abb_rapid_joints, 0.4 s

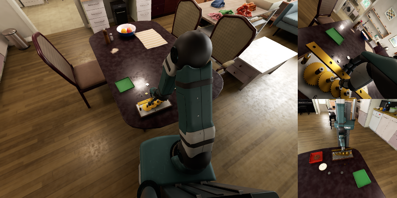R joints -11 31 137 -27 -9, 485 91 134, 6 -9 -99, 95 31 3, 19, tips 15 29 124, 24 62 126, 7 63 125. Torso joints 675. Base. Camera 10 168 863, 54 -4 -84, -8 -100 0
MoveAbsJ [-10.8,31.2,137.2,-27.2,-9.1], vmax, fine, tool0;
g_MoveTo 18.5;
Set_thumb [15.2,28.8,124.4];
Set_index [23.9,62.0,125.8];
Set_middle [7.0,62.6,125.2];
Set_torso [675.2];
Set_base [0.0,0.0,0.0];

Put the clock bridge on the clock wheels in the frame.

MoveAbsJ [-10.8,32.3,137.0,-28.1,-9.1], vmax, fine, tool0;
g_MoveTo 3.8;
Set_thumb [17.8,50.9,117.3];
Set_index [22.0,50.5,122.1];
Set_middle [6.2,53.2,121.0];
